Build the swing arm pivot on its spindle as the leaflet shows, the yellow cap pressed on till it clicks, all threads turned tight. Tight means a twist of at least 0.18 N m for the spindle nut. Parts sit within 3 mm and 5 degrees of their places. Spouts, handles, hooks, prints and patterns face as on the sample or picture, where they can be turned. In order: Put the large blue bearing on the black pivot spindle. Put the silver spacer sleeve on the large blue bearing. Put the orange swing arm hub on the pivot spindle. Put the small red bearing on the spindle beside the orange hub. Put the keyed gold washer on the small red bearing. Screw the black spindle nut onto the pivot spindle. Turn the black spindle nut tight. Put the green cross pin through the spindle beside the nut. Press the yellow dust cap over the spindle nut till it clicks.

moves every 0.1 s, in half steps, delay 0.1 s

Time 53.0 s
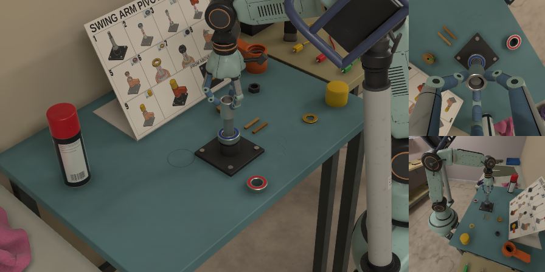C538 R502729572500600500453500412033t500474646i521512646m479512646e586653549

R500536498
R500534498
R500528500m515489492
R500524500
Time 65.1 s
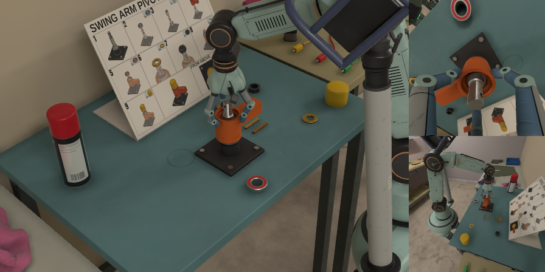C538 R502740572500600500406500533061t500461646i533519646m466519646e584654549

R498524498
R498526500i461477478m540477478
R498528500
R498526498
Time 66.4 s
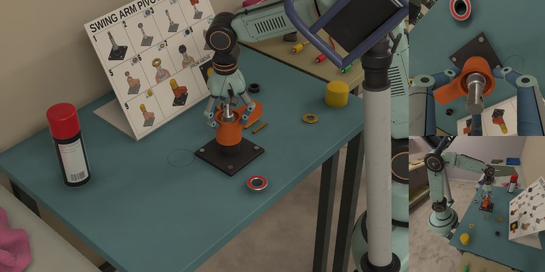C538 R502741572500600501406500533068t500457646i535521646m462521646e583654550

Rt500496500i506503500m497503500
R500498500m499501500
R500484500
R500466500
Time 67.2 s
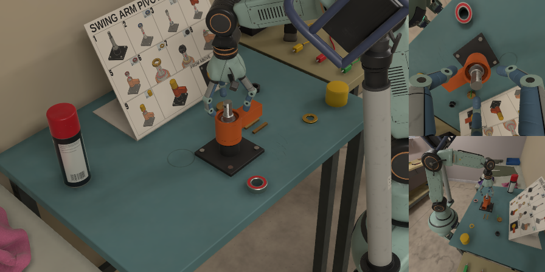C538 R502729572499600501406499533080t500452646i542524646m458524647e586653549

R569508453499500518500
R577542438502500522500t500505500m504498500
R573558426502500524500t500501500m501499500
R560560419500500524500t500509499i488493499m512493498
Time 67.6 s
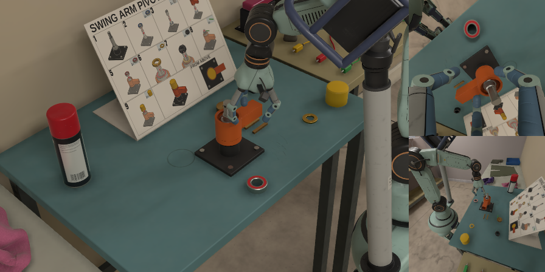C538 R517732560484599502407485533071t500457646i538522646m462522647e607649543

R543560412500498522500t500502500i498499500m502499500
R525562412499498518500t500510498i488493497m512493497
R501570436498500496500t500497501i503502501m497502501
R481576465496500472500
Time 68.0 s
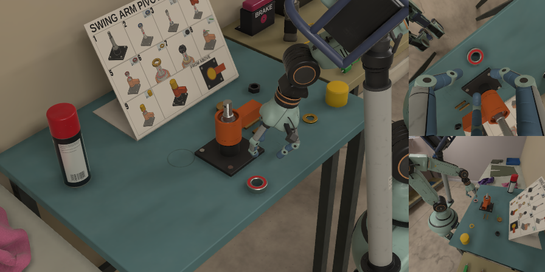C538 R525745542470595502410471532053t500464645i529517645m470517645e624650545

R471568486497500462500
R476554496497500466500
R486538499498500476500
R492524501499500484500
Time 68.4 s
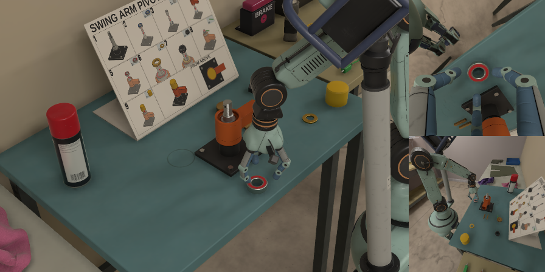C538 R520759539495600500406495533065t500459647i535520647m465520647e600650545

R494512500
hold
R500500500
R500500500500500500500
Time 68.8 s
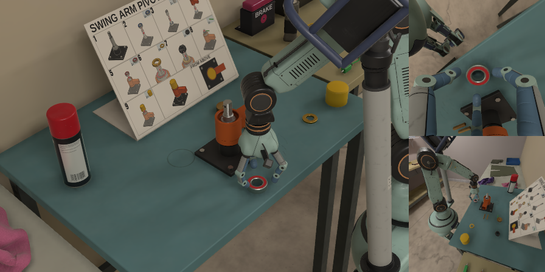C538 R519762539500600500406500533065t500459647i535520647m465520647e593651545

R500502500
R496510500
R494520502t500505500i495498500m504497500
R496524502
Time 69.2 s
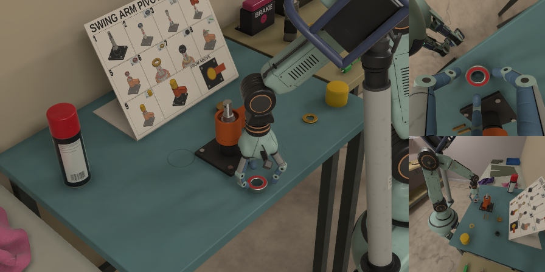C538 R519763539500600500406500533065t500459647i535520647m465520647e592651545

R498522500t500506500i496497500m505497500
R500514500t500506500i496497500m505498500
Rt500506500i496497500m505498500
Rt500506500i495497500m505497500
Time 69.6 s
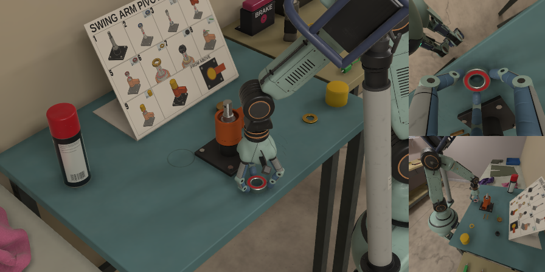C538 R519767539500600500406500533051t500467647i530517647m471517647e589652545

Rt500500499i500500499m505497500
Rt500508498i491494497m509495497
Rt500516494i481489492m518490492
Rt500522492i473485488m524486488
Rm523486488
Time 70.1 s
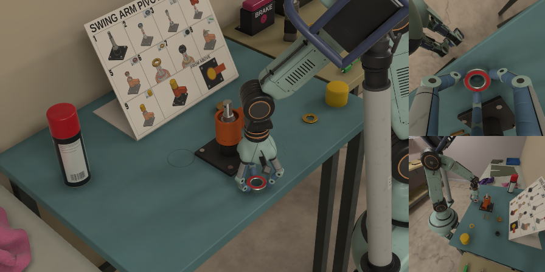C538 R519767539500600500406500533047t500469647i529516646m474516647e589652545

R500498500
R500486500i475484488
R498470502
R496452506
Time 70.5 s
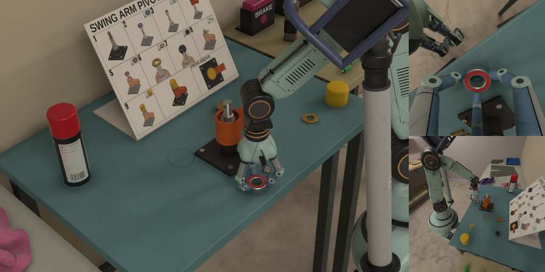C538 R519766539500600500406500533046t500469646i528517646m474515646e590652545

R495436512
R490420523
R482408531
R479398540
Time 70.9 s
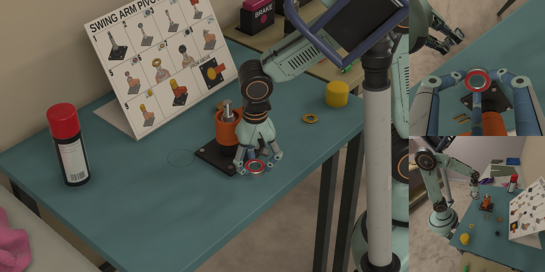C538 R517753542500600500406500533046t500469646i528516646m474515646e596650545

R479396542
R479392542
R477396544
R470414556
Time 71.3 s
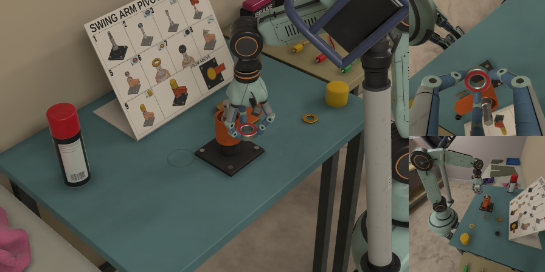C538 R513730551500600500405500533046t500469646i528516646m474515646e599650545

R463438569
R463476569
R469508563
R477522546
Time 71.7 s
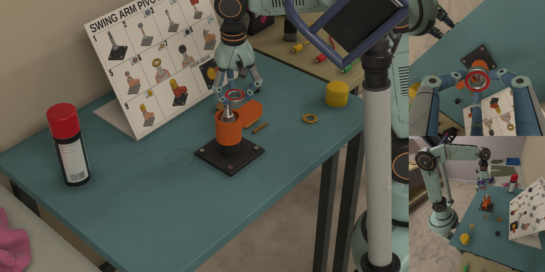C538 R505716566500600499405500532046t500469646i528516646m474515646e590652547

R484520531i476483488
R491512517
hold
hold
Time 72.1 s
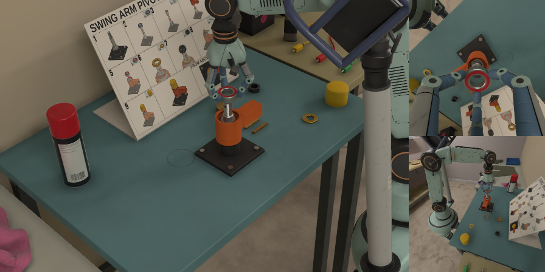C538 R502720572500600500405500532046t500469646i528516646m475515646e587653548

hold
R500506500
R500514500
R502520502
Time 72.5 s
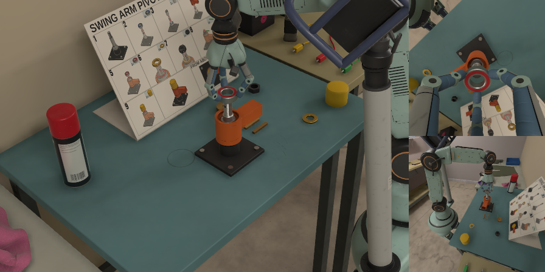C538 R502721572500600500405500533046t500469646i528516646m475515646e587653548

R502524502
R500528500
R498530500
R500528500
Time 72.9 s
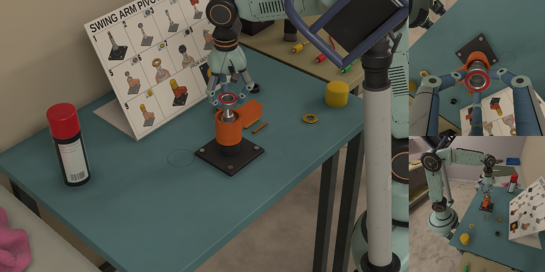C538 R502726573500600500405500533046t500469646i528516646m475515646e587653549

R500526500
R502524500
R500520500
R500514500
